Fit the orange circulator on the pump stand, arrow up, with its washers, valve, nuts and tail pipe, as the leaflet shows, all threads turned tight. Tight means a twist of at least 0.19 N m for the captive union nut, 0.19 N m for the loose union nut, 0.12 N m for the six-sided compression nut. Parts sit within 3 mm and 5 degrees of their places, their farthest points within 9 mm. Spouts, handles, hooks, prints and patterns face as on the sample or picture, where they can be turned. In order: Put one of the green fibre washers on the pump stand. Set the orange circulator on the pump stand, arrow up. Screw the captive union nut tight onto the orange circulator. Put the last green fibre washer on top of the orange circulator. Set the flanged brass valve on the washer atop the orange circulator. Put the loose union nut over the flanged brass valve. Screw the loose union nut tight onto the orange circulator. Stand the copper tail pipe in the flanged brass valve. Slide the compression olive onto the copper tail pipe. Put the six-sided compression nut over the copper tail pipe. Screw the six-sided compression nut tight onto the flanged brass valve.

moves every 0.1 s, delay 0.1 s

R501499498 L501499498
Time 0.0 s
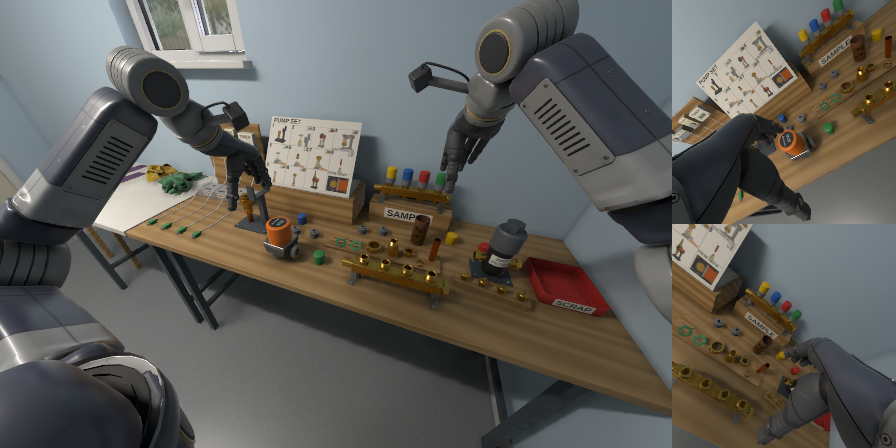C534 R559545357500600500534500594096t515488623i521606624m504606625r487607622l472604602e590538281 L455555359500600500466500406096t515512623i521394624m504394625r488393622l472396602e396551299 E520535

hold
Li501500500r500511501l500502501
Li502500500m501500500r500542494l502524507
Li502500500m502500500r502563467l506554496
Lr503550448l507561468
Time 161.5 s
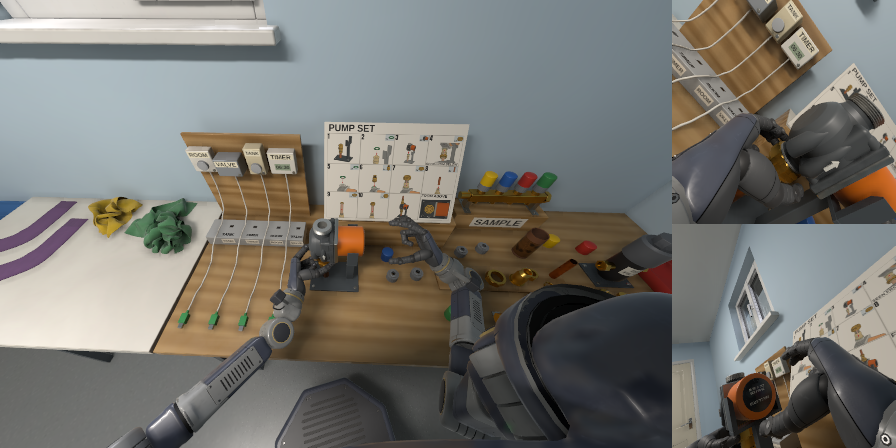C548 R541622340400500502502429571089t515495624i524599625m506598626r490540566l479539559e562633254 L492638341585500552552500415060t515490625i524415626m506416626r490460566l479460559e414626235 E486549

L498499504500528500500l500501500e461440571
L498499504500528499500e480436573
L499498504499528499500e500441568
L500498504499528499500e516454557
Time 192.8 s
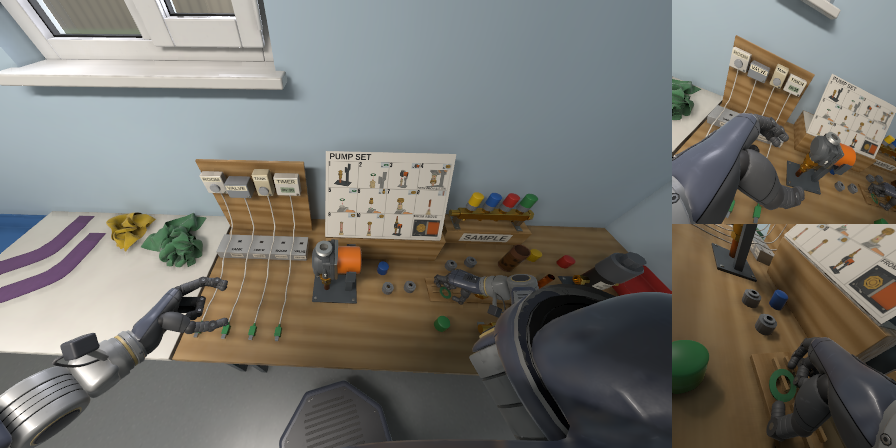C548 R600694336480598502429484568030t516516607i516578607m506544574r490540566l478539560e592621262 L441614295583548529534500406066t515494624i524413625m506413625r490460566l479461559e379547199 E486549

hold
R500501499499500498500
R499501499498500497500
R499501499498500498500t500499500
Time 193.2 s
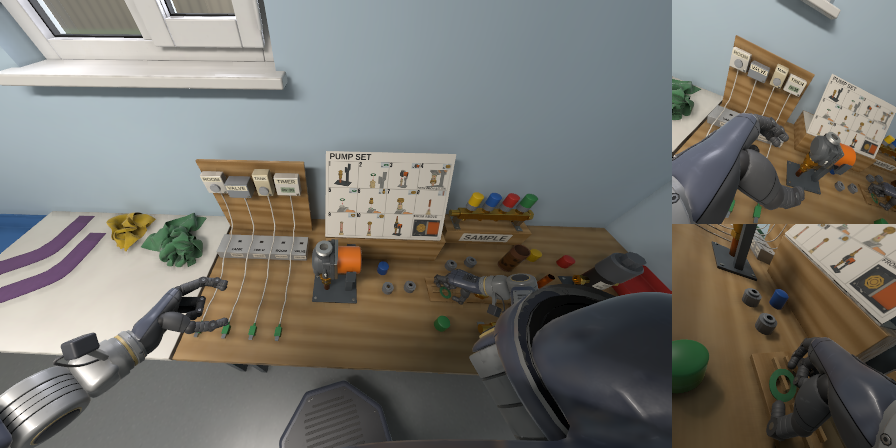C548 R601694336482598501428486568030t516516607i516578607m506544574r490540566l478539560e592621261 L441614295583548529534500406066t515494624i524413625m506413625r490460566l479461559e379547200 E486549

hold
hold
Rt500503499i500496500
Rt501505499i501495500
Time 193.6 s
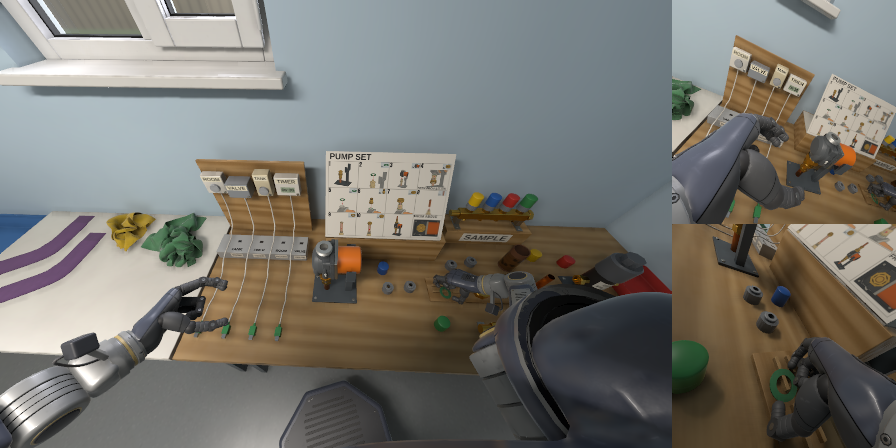C548 R600694336484599500428489569030t516516607i516578607m506544574r490540566l478539560e592621261 L441614295583548529534500406066t515494624i524413625m506413625r490460566l479461559e379547200 E486549

hold
Rt501504500i501495500
Rt500503500i500495500
Rt499500500i500499500
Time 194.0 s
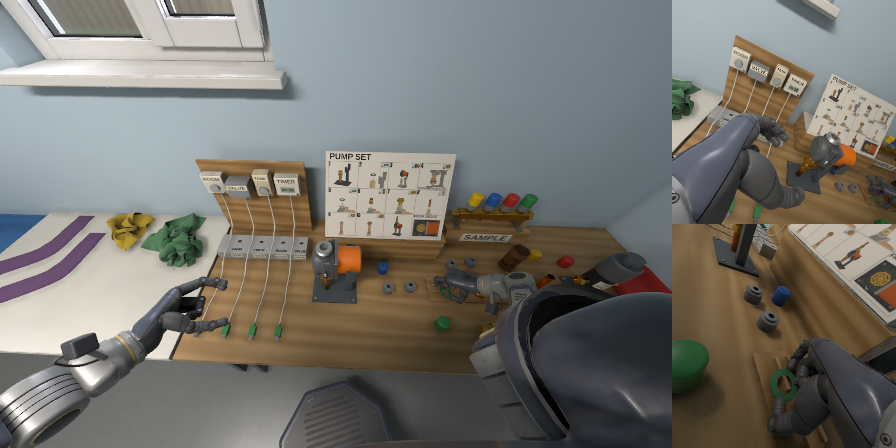C548 R600694336484599500428488569024t517520606i517573608m506544574r490540566l478539560e591621261 L441614295583548529534500406066t515494624i524413625m506413625r490460566l479461559e379547199 E486549

Rt500502499i500498499m500500498r500500498l500500498
Rm500500497r500500497l501500497
Rt500503499i500497499m500500497
Rm500500497r500500497l501500497
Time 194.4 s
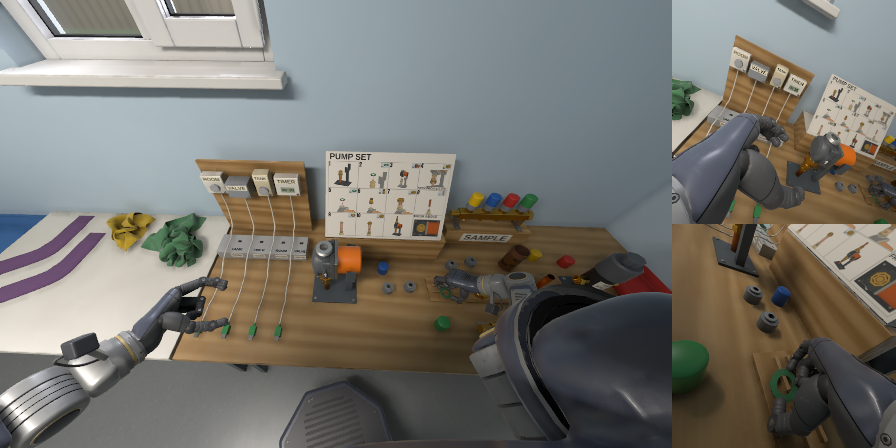C548 R600694336484599500428488569023t517520606i517573607m506544572r490540564l479539558e591621261 L441614295583548529534500406066t515494624i524413625m506413625r490460566l479461559e379547199 E486549

Rm500500497r500500497
Rm500500497l500500498
hold
Rm500500498r500501498l500501499
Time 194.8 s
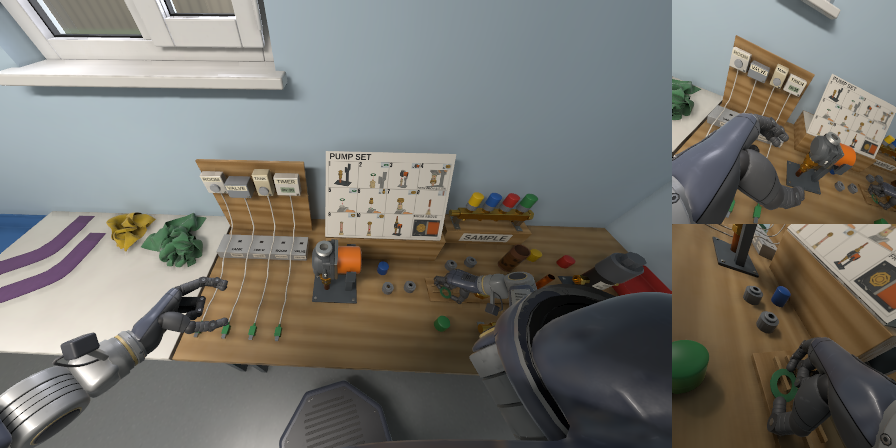C548 R600694336484599500428488569023t516520606i517573607m506544568r490540561l479539555e591621261 L441614295583548529534500406066t515494624i524413625m506413625r490460566l479461559e379547200 E486549

hold
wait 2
R500495499
R500491499
R500490499e503499495
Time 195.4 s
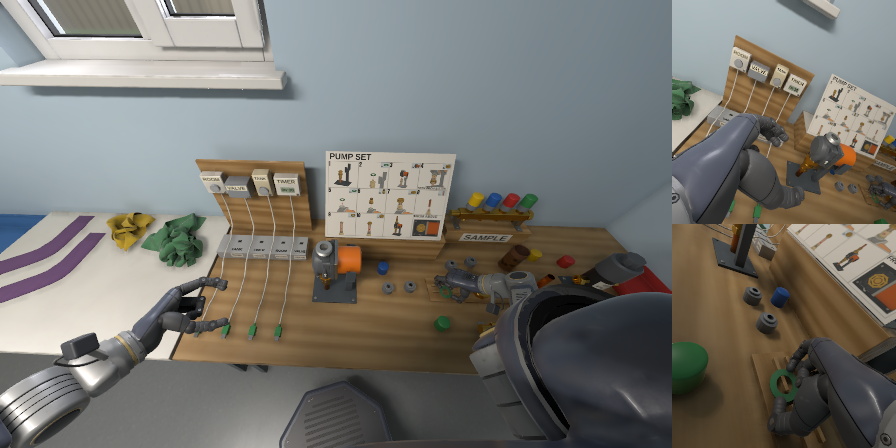C548 R600693336484599500428488569023t516521606i517573607m506544567r491541559l479540554e591621261 L441614295583548529534500406066t515494624i524413625m506413625r490460566l479461559e379547199 E486549

R500487499e504498493
R500478499500500498500
R498468499500500497500
R491461499500501497500e492505487
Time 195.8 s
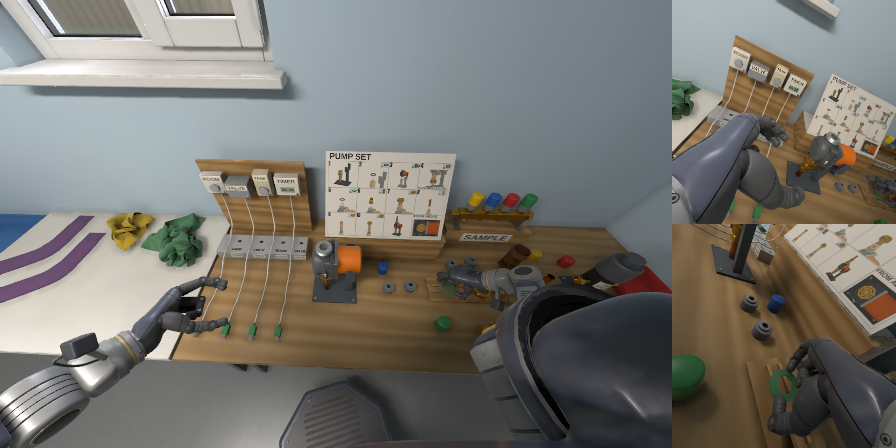C548 R600683336486599500428490569023t516521606i517573607m506544567r491541559l479540554e592621256 L441614295583548529534500406066t515494624i524413625m506413625r490460566l479461559e379547199 E486549

R482456499500501497500e481512492
R475456500500502498500e472517498
R471459501500503498500e468517504
R469461501499504498500e469514507
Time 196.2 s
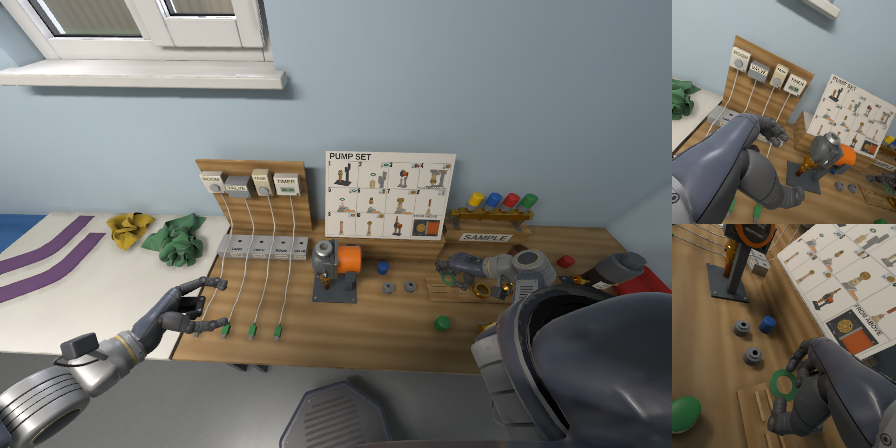C548 R592666336490599500430493571023t516521606i517573607m506544567r491541559l479540554e584625254 L441614296583548529534500406066t515494624i524413625m506413625r490460566l479461559e379547200 E486549

R469461500499504498500e476509507
R469461500500503498500
R468461500500503498500
R468461500500503498500
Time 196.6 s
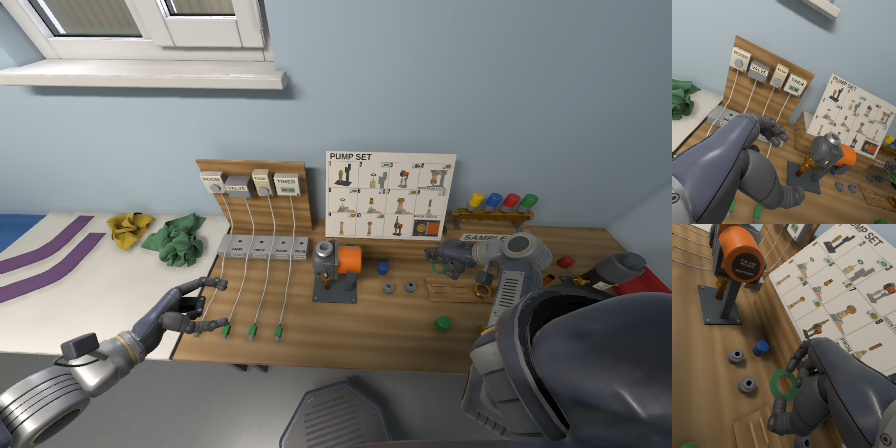C548 R578649337494600500434496575023t516521606i517573607m506544567r491541559l479540554e574630256 L441614295583548529534500406066t515494624i524413625m506413625r490460566l479461559e380547199 E486549

R468461501500503498500t500503499i500496499r499501500l500500499
R467462501499503498500e514495510
R465465501499504498500e518493513
R462469501500504498500e514493517
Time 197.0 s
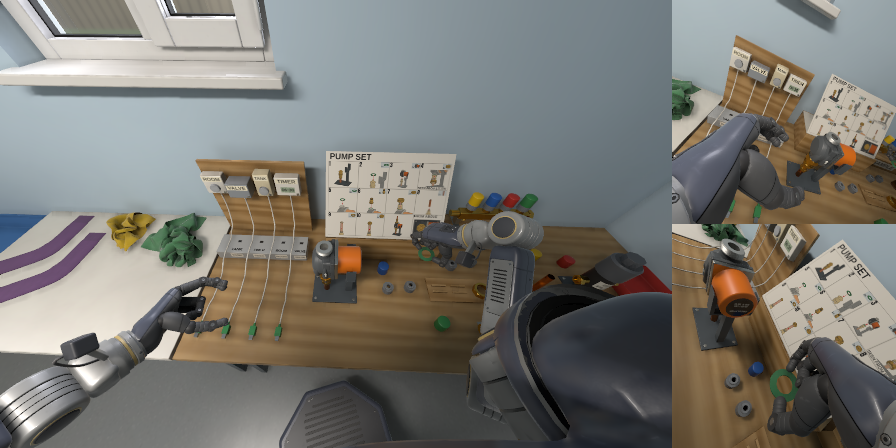C548 R564632338498600500437499578022t516521606i517573607m506544567r490542559l478540553e576629259 L441614295583548529534500406066t515494624i524413625m506413625r490460566l479461559e380547200 E486549

R458474502500503499500e510493521
R455481503500503500500e506493524
R453487504500503500500e502494525
R452493504e497494525
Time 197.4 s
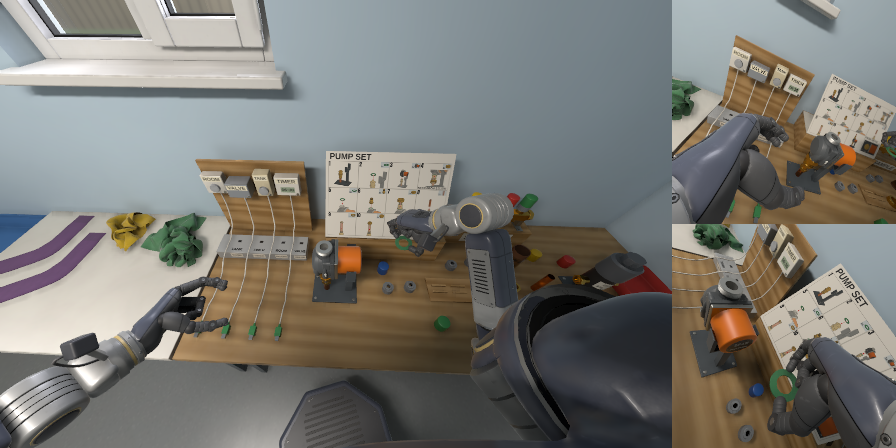C548 R544622339500600500441500581022t516521606i517573607m506544567r490542559l478540553e581626269 L441614295583548529534500406066t515494624i524413625m506413625r490460566l479461559e379547199 E486549

R451498504500502501500e494495525
R451500505
R451500505501502500500
R451500504501502500500
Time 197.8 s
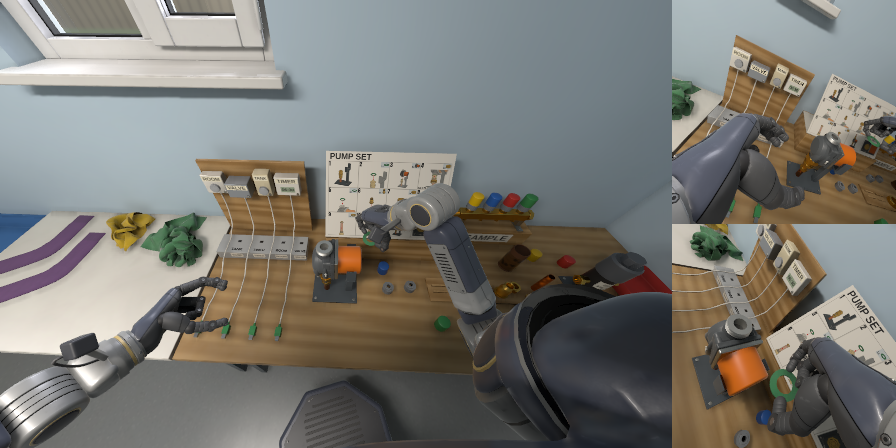C548 R523621341500600499443501582022t516521606i517573607m506544567r490542559l478540553e579623281 L441614295583548529534500406066t515494624i524413625m506413625r490460566l479461559e380547199 E486549

R451500504500502501500
R452500504500502501500
R455500504500502500500
R464500503500502500500e483489522
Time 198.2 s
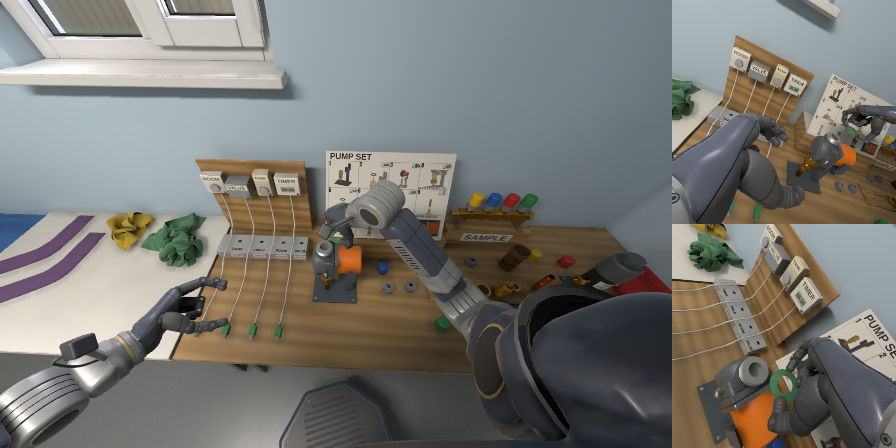C548 R501621344501600499446501584022t516521606i517573607m506544567r490542559l478540553e571619294 L442614295583548529534500406066t515494624i524413625m506413625r490460566l479461559e380547199 E486549

R475500502501501501500e488492514
R488500501
hold
hold
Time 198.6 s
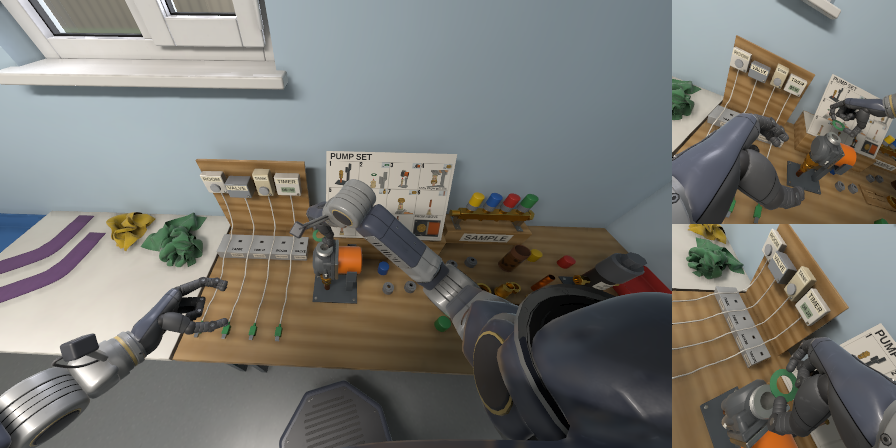C548 R491621345500600500447500585022t516521606i517573607m506544567r490542559l478540553e566615301 L442614295583548529534500406066t515494624i524413625m506413625r490460566l479461559e380547199 E486549

hold
hold
hold
R502500498
R503500498
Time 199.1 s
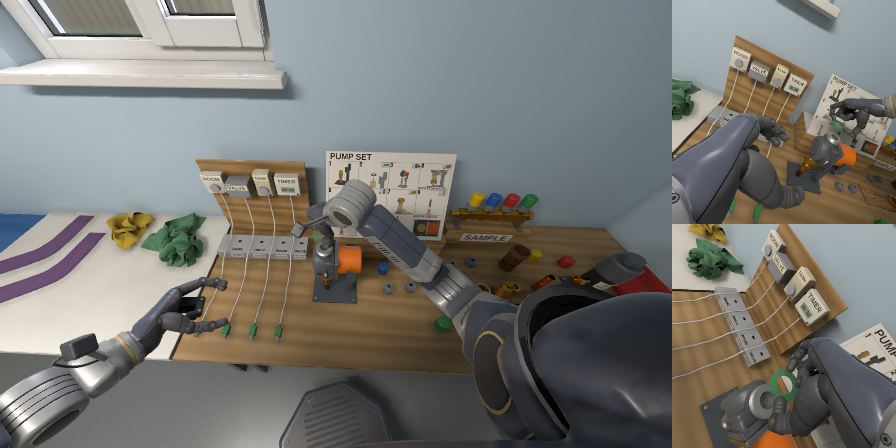C548 R491621345500600500447500585022t516521606i517573607m506544567r490542559l478540553e565615301 L442614295583548529534500406066t515494624i524413625m506413625r490460566l479461559e380547199 E486549

hold
hold
hold
B500501499
B501506490
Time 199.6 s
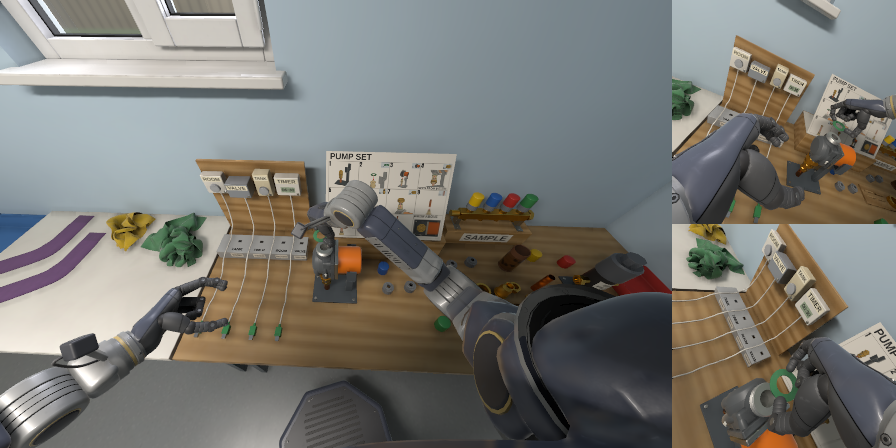C548 R492621345500600500447500585022t516521606i517573607m506544567r490542559l478540553e566616301 L442614295583548529534500406066t515494624i524413625m506413625r490460566l479461559e380547199 E486549

B503514474
B505523457
B506530446
B507534440
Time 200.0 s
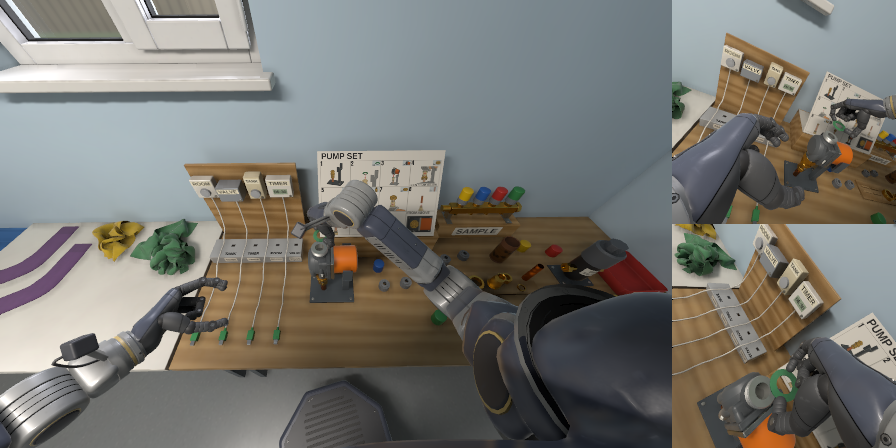C548 R491621345500600500447500585022t516521606i517573607m506544567r490542559l478540553e564616301 L441614295583548530534500406066t515494624i524413625m506413625r490460566l479461559e378547199 E486549

B507533441
B507528448
B505521460
B503512477
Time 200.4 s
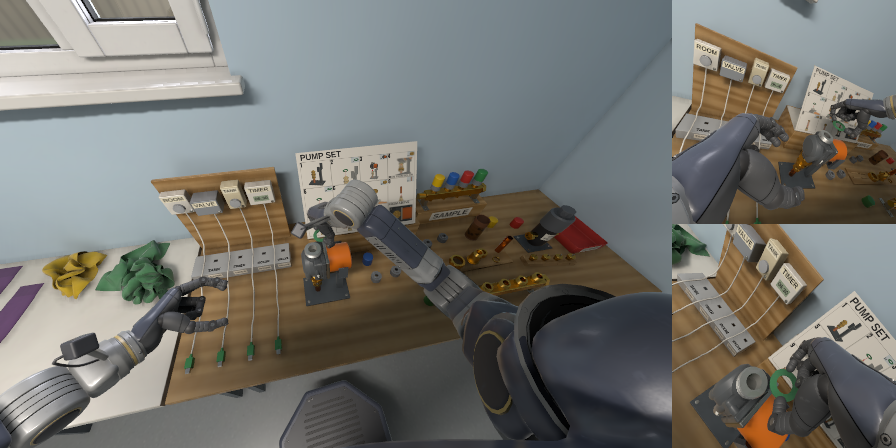C548 R492621345500600500447500585022t516521606i517573607m506544567r490542559l478540553e567616301 L442615296583547529534500406066t515494624i524413625m506413625r490460566l479461559e381547200 E486549

hold
hold
hold
hold
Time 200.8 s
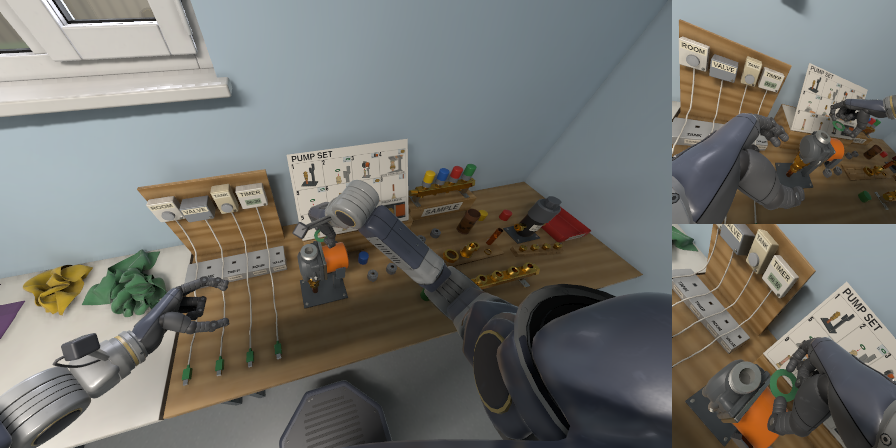C548 R492622345500600500447500585022t516521606i517573607m506544567r490542559l478540553e566616300 L442614295583548529533500406066t515494624i524413625m506413625r490460566l479461559e380547199 E486549

hold
hold
hold
hold
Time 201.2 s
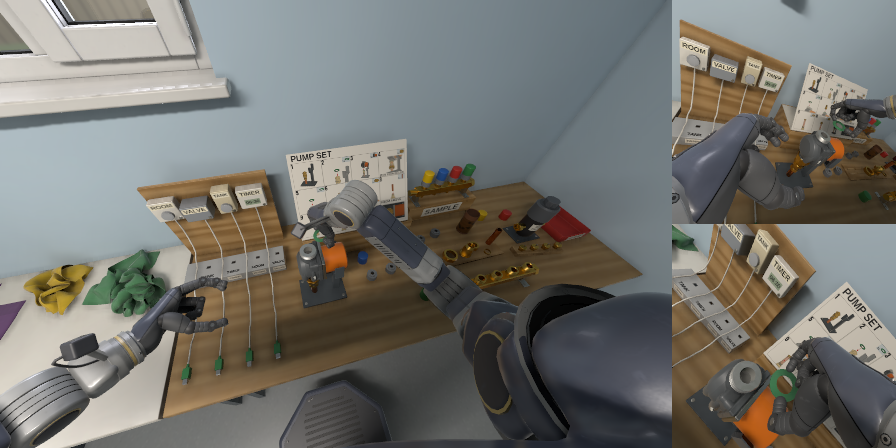C548 R492622345500600500447500585022t516521606i517573607m506544567r490542559l478540553e566616301 L441614295583548529534500406066t515494624i524413625m506413625r490460566l479461559e380547199 E486549

hold
hold
R494504494498500504500
R485509489497500508500
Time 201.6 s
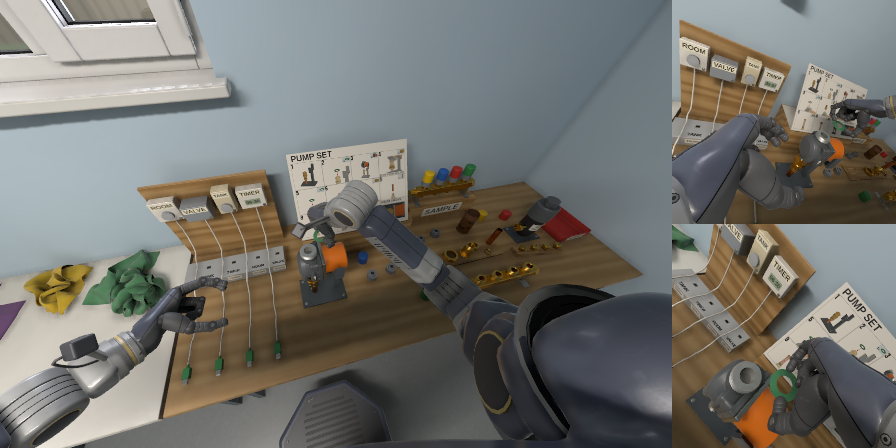C548 R492621345500600500447500585022t516521606i517573607m506544567r490542559l478540553e566616301 L441614295583548529534500406066t515494624i524413625m506413625r490460566l479461559e380547199 E486549

R482512487496500510500
R484512488496500509500
R490512492498500506500
R496511495499500504500
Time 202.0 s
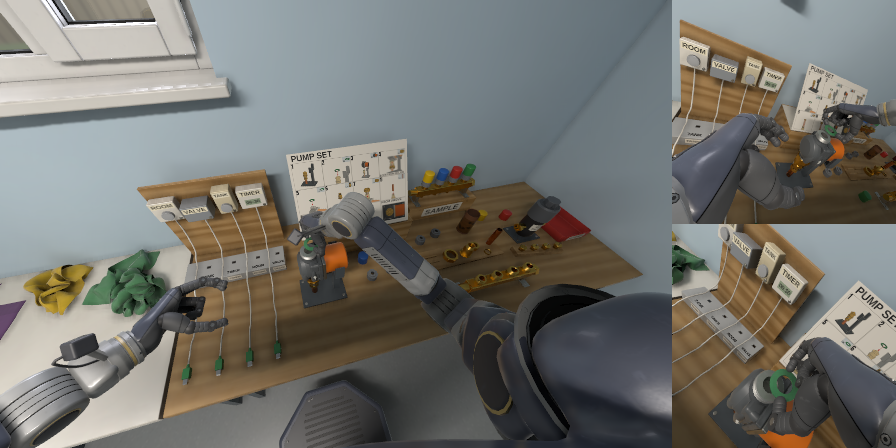C548 R484626340487599494447498585022t516521606i517573607m506544567r490542559l478540553e564621295 L442614295583548529534500406066t515494624i524413625m506413625r490460566l479461559e380547199 E486549

R500509498
R501507499
hold
R501501499
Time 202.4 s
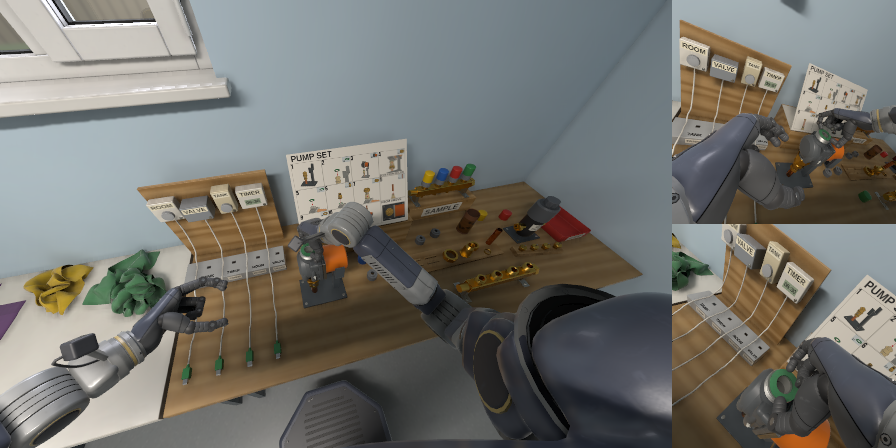C548 R482631339484598493447497585022t516521606i517573607m506544567r490542559l478540553e563624290 L442614295583548529534500406066t515494624i524413625m506413625r490460566l479461559e380547199 E486549

hold
Rt500502500i500498500
hold
Rt500498502i499502502m500500502r500500501l501500502
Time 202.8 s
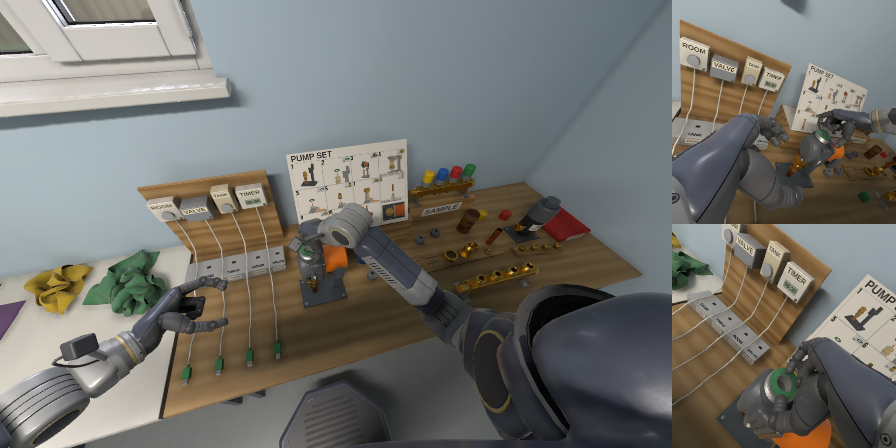C548 R482631339484598493447497585018t516523605i517569606m506544567r490542559l478540553e564624290 L442614295583548529534500406066t515494624i524413625m506413625r490460566l479461559e380547199 E486549

Rt499493504i498509504m500500505r500499504l501498503
Rt499490505i498512505m500500506r500500504l500499505
Rt498490504i498512505m500500506r500501503l500499504
Rt498490504i498510504m500500503r500500502
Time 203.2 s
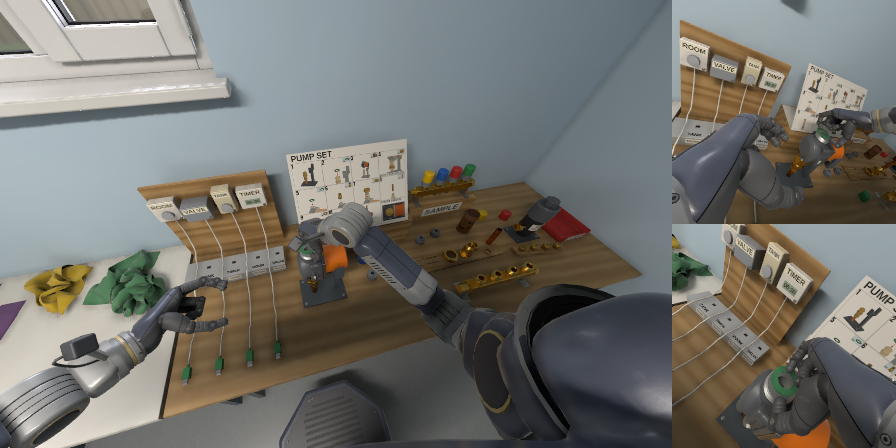C548 R482630339484598494447497585024t516520608i516574609m506544571r490541562l479539557e564623290 L442614295583548529534500406066t515494624i524413625m506413625r490460566l479461559e380547199 E486549

Rt498490503i500503501r500500502
Rt498490503
Rt497489503i500498499r500499501l500500501
Rt500499501
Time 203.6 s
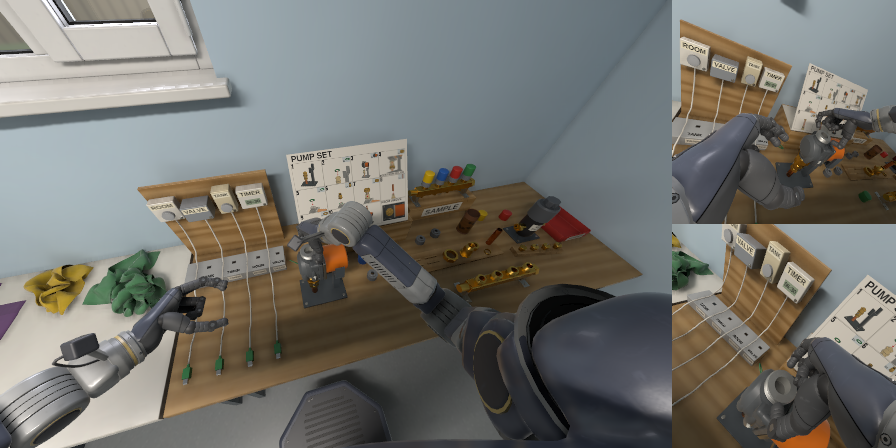C548 R482631339484599493447498585037t514511611i515583613m506544574r490541565l479539559e564623291 L442614295583548529534500406066t515494624i524413625m506413625r490460566l479461559e380547199 E486549

Rt501503500i500499500r500499501
hold
R501498499t501503499
R501492499
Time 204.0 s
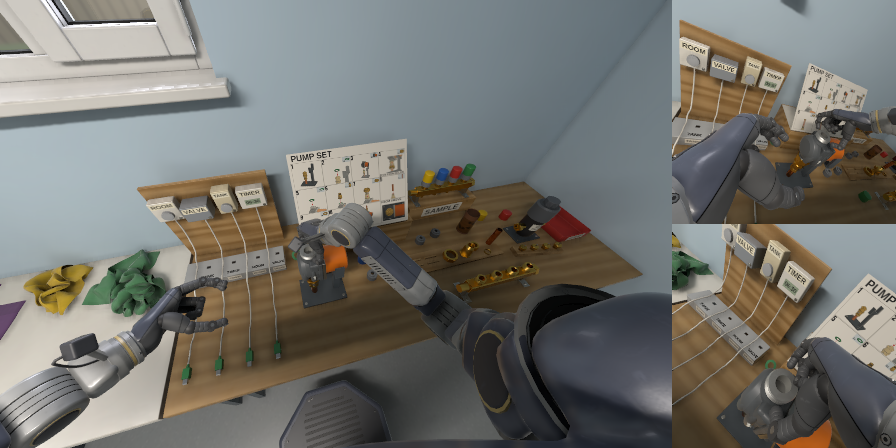C548 R482631339484598493447497585036t515511612i515581612m506544574r490540566l478539560e564624290 L442614295583548529534500406066t515494624i524413625m506413625r490460566l479461559e380547199 E486549

R501485500501500499500
R503479501503500494500
R505476502504500490500e496479532
R505478502504500490500e495478530
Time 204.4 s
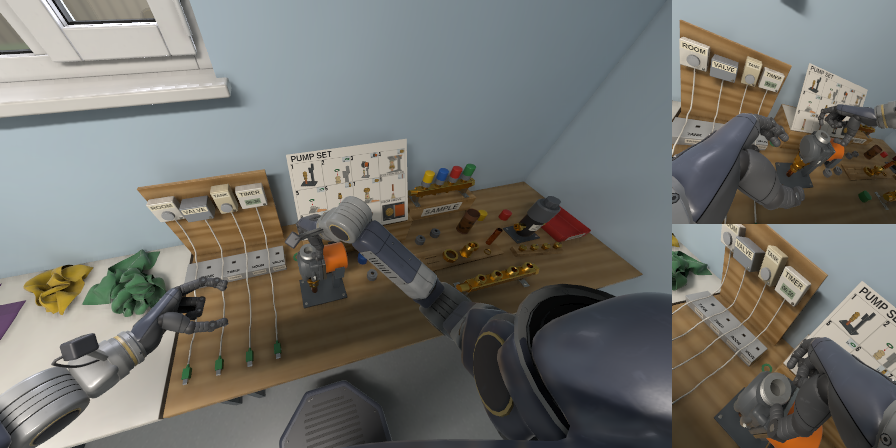C548 R483624339490599496447498585035t515513611i515581612m506544574r490540566l478539560e562618299 L442614295583548529534500406066t515494624i524413625m506413625r490460566l479461559e380547199 E486549

R504484501503500492500
R503491500502500495500
hold
hold
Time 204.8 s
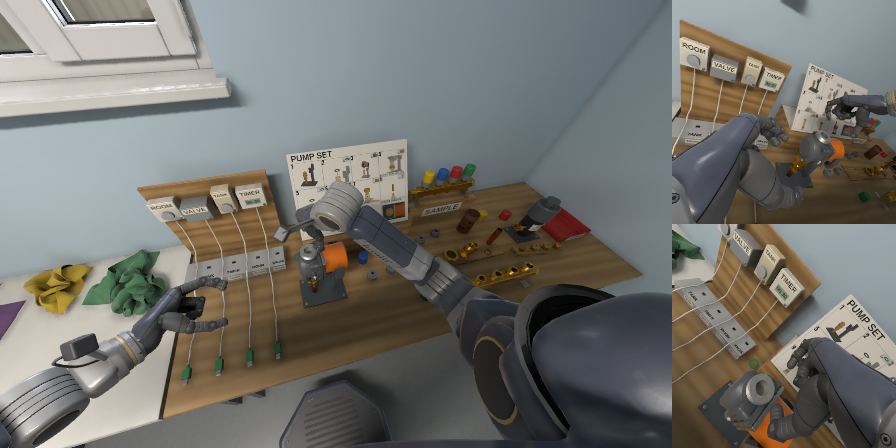C548 R485618340500600500447500585035t515513611i515581612m506544574r490540566l478539560e561613305 L442614295583548529534500406066t515494624i524413625m506413625r490460566l479461559e380547199 E486549

hold
Li500499500
Lt501502501i499497501m500505499
Lt500507501i496491501m499521491
Lt500513500i494487500m499540469
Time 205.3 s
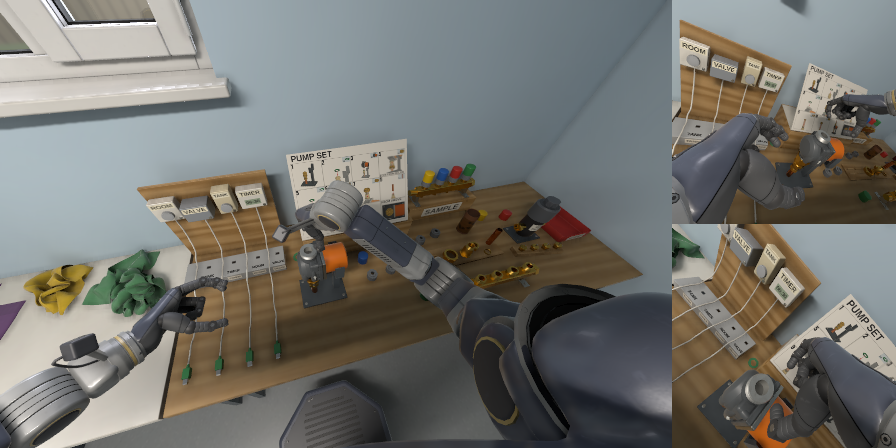C548 R485618340500600500447500585035t515513611i515581612m506544574r490540566l478539560e561613305 L442614295583548529534500406067t515495625i523411626m506416624r490460566l479461559e380547199 E486549

Lt500515498i493487498m500536460
Li495491498m501519462
Lm501505479
hold
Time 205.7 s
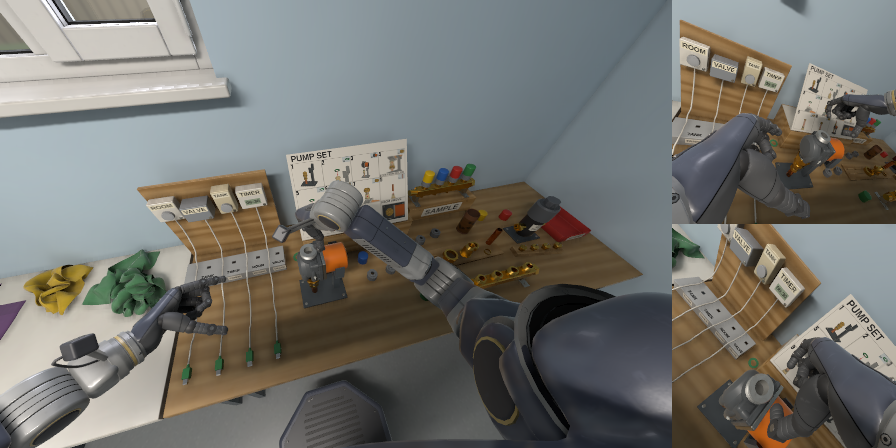C548 R485618340500600500447500585035t515513611i515581612m506544574r490540566l478539560e561613305 L442614295583548529534500406070t515511623i516395624m506456580r490460566l479461559e380547199 E486549

Lt500501500m500500497
hold
hold
hold
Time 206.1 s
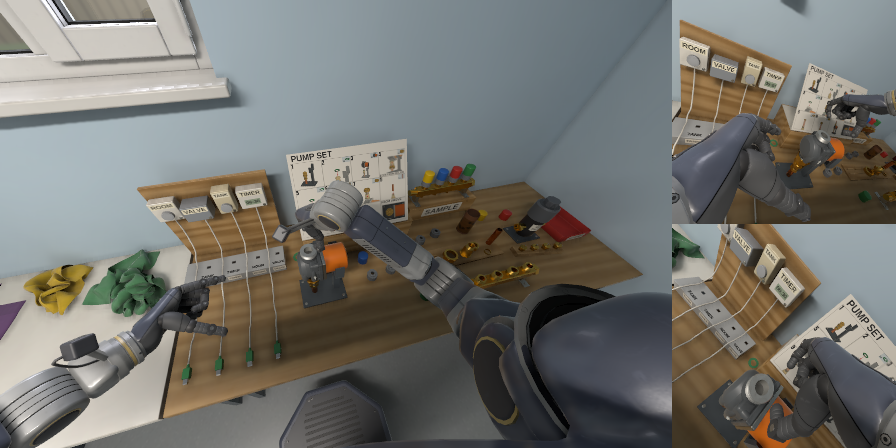C548 R485618340500600500447500585035t515513611i515581612m506544574r490540566l478539560e561613305 L442614295583548529534500406072t515512623i515394624m506456574r490460566l479461559e380547199 E486549

hold
Rt500498503i500503504m500500504
Rt502492509i502511510m499505522
Rt500483512i505519512m499528544
Rt500479509i505516508m500551544
Rt499484503i506511502m501555526
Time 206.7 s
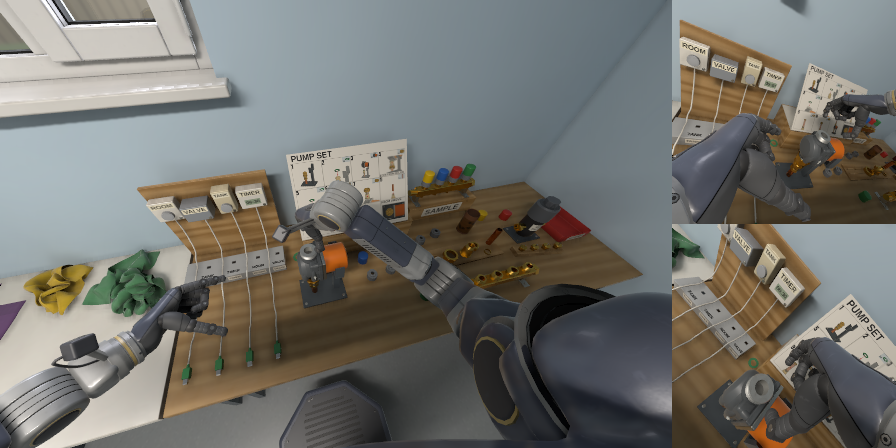C548 R485618340500600500447500585053t516504620i517594623m505549599r490540566l478539560e561613305 L442614295583548529534500406072t515512623i515394624m506456574r490460566l479461559e380547199 E486549

Rt500493500i505505499m501537507
Rt500497499m501517500
hold
hold
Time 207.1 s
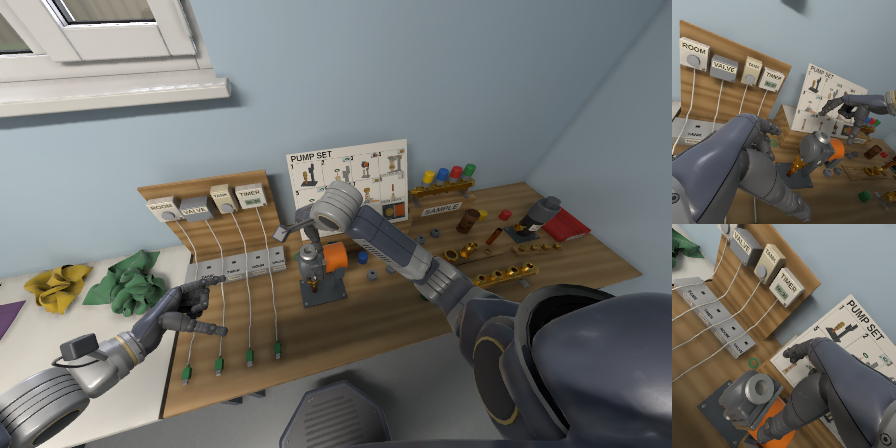C548 R485618340500600500447500585096t516489623i523604625m506605626r490540566l478539560e561613305 L442614295583548529534500406072t515512623i515394624m506456574r490460566l479461559e380547199 E486549

hold
hold
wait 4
R506497499501496501500t499506502i500496501m500496500 L502502508499501505500t500496501i499509502
R510494498501492501500m500495500 L502505518498503510500t500489501i499517500
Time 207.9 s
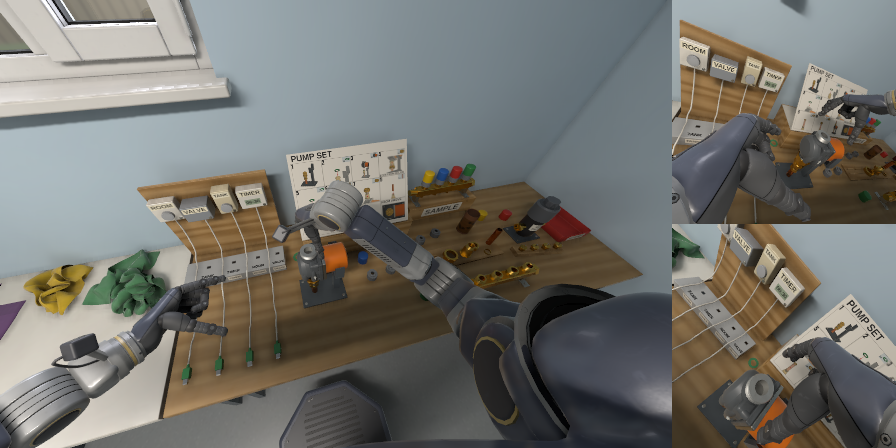C548 R485618340500600500446500584096t516488623i524604625m506606625r490540566l478539560e561613305 L441615296582549529533500406071t515512623i515395624m506456574r490460566l479461559e380547199 E486549

R513492498501490501500i500497500 L503506526497504513500i500515498
R515491499501487502500t500503501i500504499m500501500 L503507530497505515500t500489499i500511491
R517491498500486502500t500506501i500505499m500499500r500500498l501501498 L503508531497505516500t500490494i501511483
R517490497501486502500t500501500m500497500r501500500l501500500 L503509530497504517500t500488487i500505491
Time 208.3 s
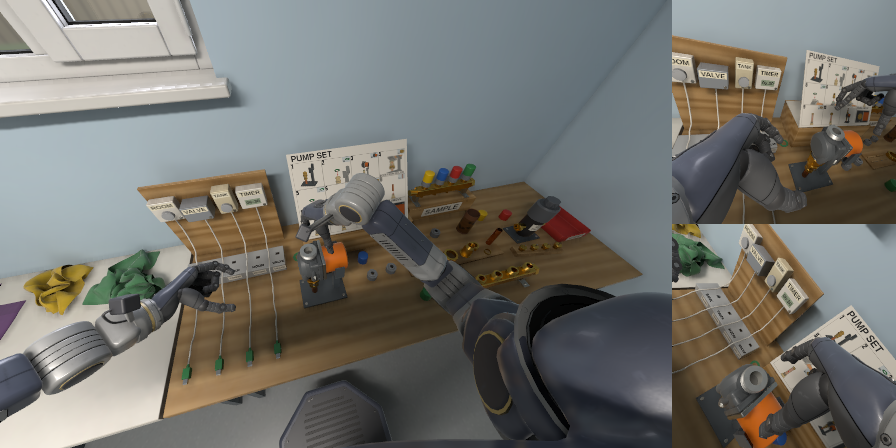C548 R490615340498600502433497574092t515494625i523598627m506603625r490540566l478539560e566614303 L442618307572566521526502404047t515498624i515415619m506456574r490460566l479461559e376549211 E486549

R516489497501486502500i500503499m500499500r501500500 L503509530497504517500t501489484i501503492
R516490497501486502500t500503500i500499500m500497500r500500498l500500499 L503509531497505516500t501493496i500503498
R516490497501486502500t500499500i500501500m500499500r499500500l500501500 L504512534497505516500t500494502i501509495m500500498r500499498l500499498
R516490497501486502500t500504500i500499500m500497500r499500499l500500499 L505516538497504517500t500499497i500500499m500501500r500500501l501500500
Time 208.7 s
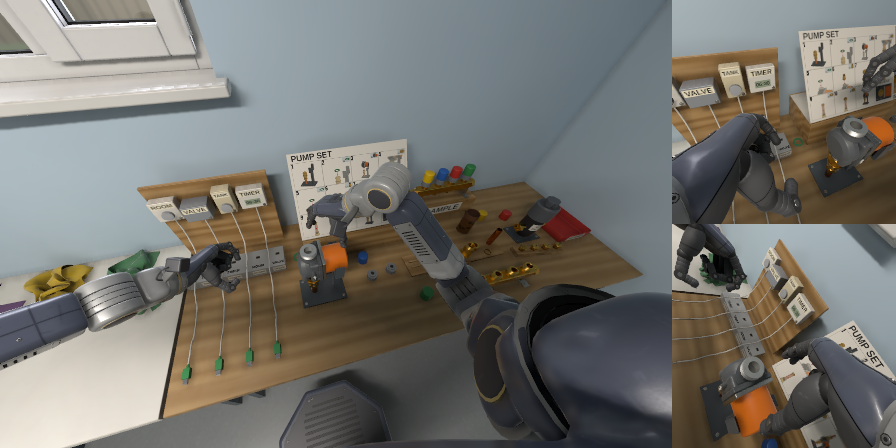C548 R497610339494600503418494558088t515497625i523601626m506600625r491540564l479539559e572614300 L442624321555583512518502402031t516485612i516422609m506456574r490460566l479461559e374547233 E486549

R517490498501487502500t500497499i500500499m500500499r500500502l500500501 L507520541497504516500t500496495i500502499m500501500r499500500e517496563
R517490498500487502500i500501499m500501500 L508524542498504514500t500501495i499496501m500500501r500500501l500500501e523497562
R516490498500486502500i500499500m500501500e512493502 L508526540498504512500e526503556
R516490497501486502500 L508527539498503511500e529508551
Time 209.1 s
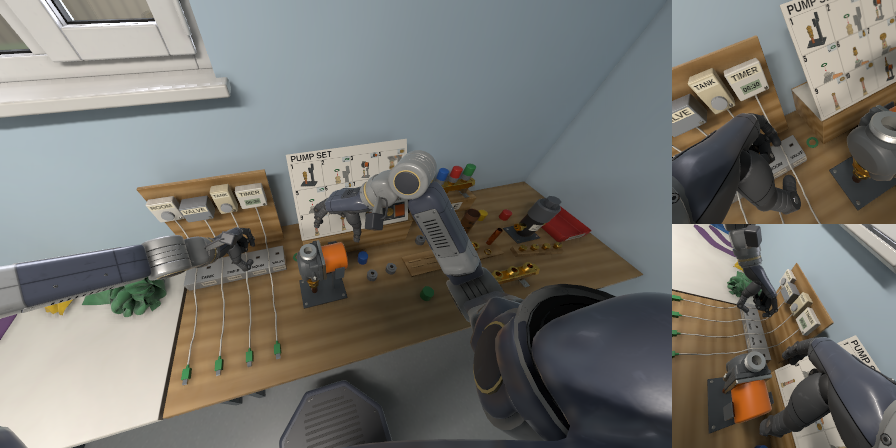C548 R504606338491600502408491539090t515495624i523601625m506600625r490540566l479539559e576613299 L444634339536593505511501401028t516483608i516423608m506457574r490460566l479461559e381545259 E486549

R516490496501486501500 L508528539499503510500t500501499
R515490497501486501500 L509528539499503510500e529523540
R514490498501487502500 L508527538499502510500e525533531
R513491498501488502500 L508527536499502509500e524540524
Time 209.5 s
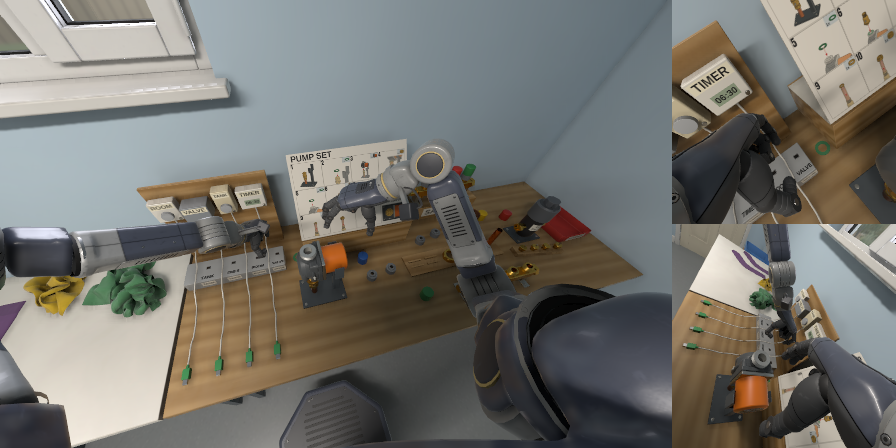C548 R510602337488599502402488518090t515495624i523599626m506600625r490540566l479539560e580611299 L447647357521598501506500400030t516484607i516422608m506456574r490460566l479461559e394551279 E486549

R510493497501490501500 L506523529499502507500e523531520
R507495498500493501500 L504516520499501505500
R504497498 L502508510500501503500
R501498498500499500500
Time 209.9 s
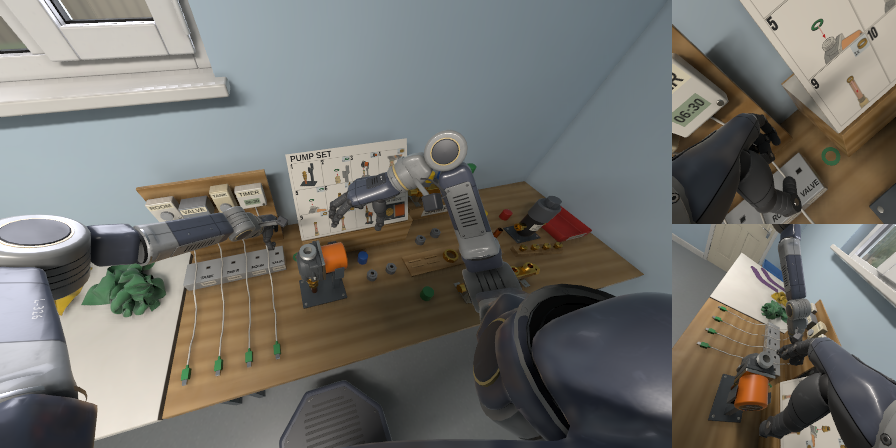C548 R514599337486599501401486505090t515495624i523599626m506600625r490540566l479539560e582608300 L449656369512599498504498400030t516484607i516422608m506456574r490460566l479461559e404562288 E486549

hold
hold
hold
R500500499
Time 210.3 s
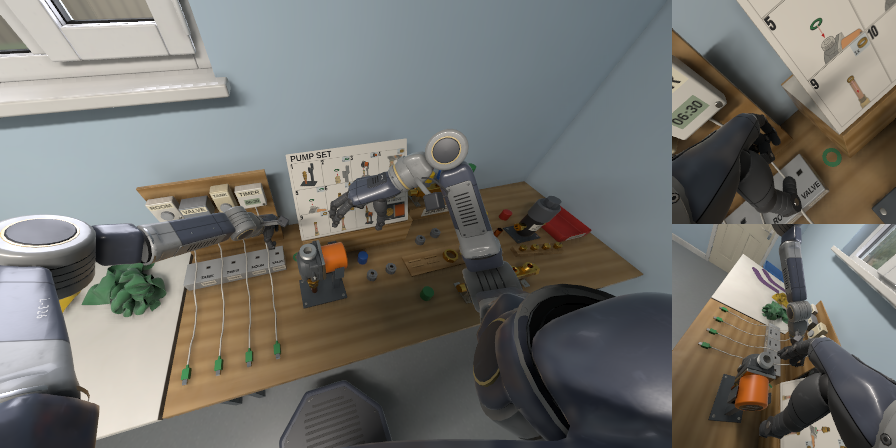C548 R514599337486599501401486505090t515495624i523599626m506600625r490540566l479539560e582608300 L449656369511599499503498400030t516484607i516422608m506456574r490460566l479461559e405563289 E486549

R500500499
hold
R499500498
hold
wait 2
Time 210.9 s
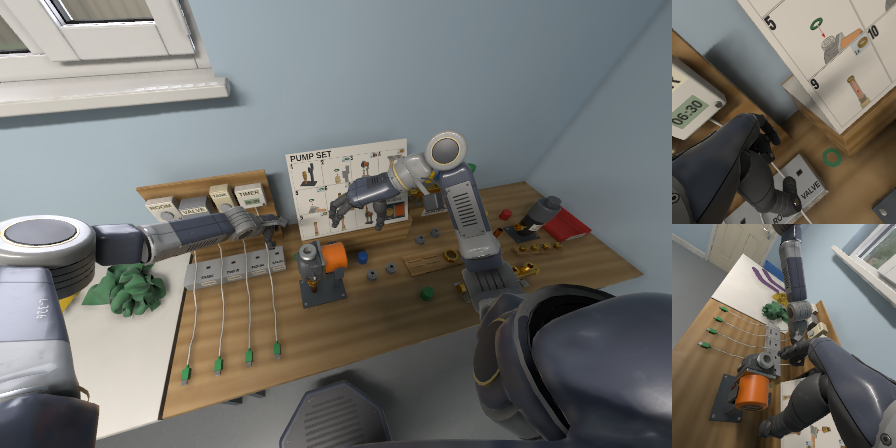C548 R514599337486599501401486505090t515495624i523599626m506600625r490540566l479539560e582608300 L449656369511599499504498400030t516484607i516422608m506456574r490460566l479461559e405563289 E486549

R500501499 L500502499
R500507499e500507501 L500508499e501509501
R500516498e500516501 L500515498e501517501
R500522499e500522500 L500521498e501523500
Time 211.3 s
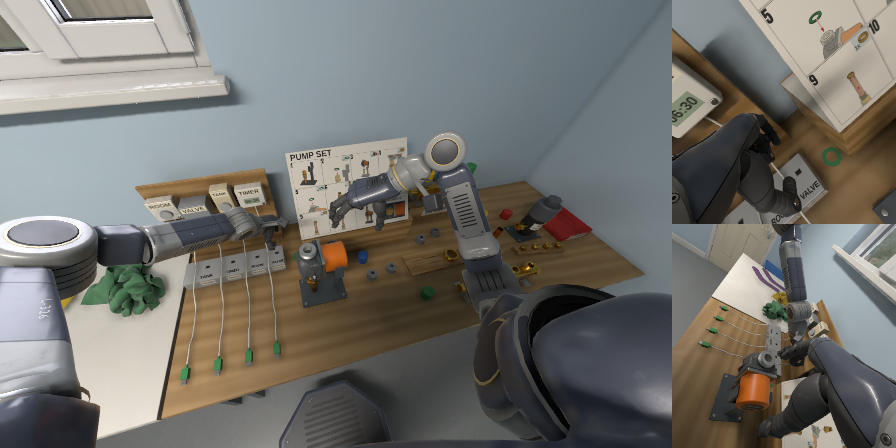C548 R514599337486599501401486505090t515495624i523599626m506600625r490540566l479539560e582607300 L449657369511599499504498400030t516484607i516422608m506456574r490460566l479461559e405562289 E486549

R500525499e499523498 L500525499e502526501
R500523499e499522499 L500524499e502525501
R500521498e499520501 L500520498e501522500
R500520498e499520501 L500520498e501522500
